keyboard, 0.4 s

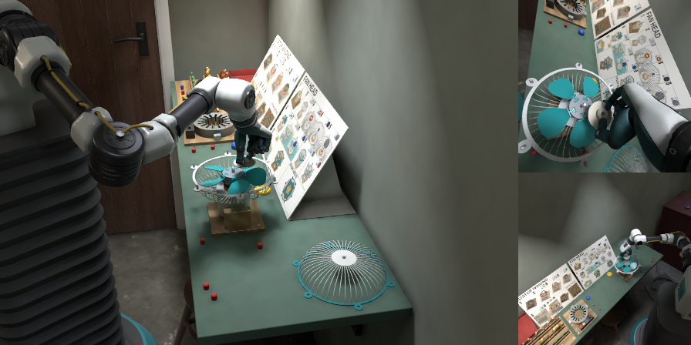R -36 663 1201, -6 99 -14, 42 15 90, 9, tips 18 30 106, 18 63 108, 6 45 63, -10 42 56, -22 42 51. Base. Camera 848, 0 50 87, 100 1 0

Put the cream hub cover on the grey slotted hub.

> a24 f9 w16 k1 x9
